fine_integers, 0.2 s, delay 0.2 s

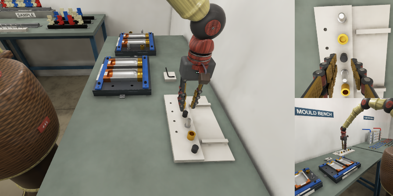R 737 89 86, -1 0 -100, 99 11 -1, 31. Camera 629 -333 481, -7 74 -67, 100 9 -1
73695,8870,8580,-20883,-23384,88,3100

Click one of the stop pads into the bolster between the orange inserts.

73761,8873,7660,-20883,-23391,88,3101
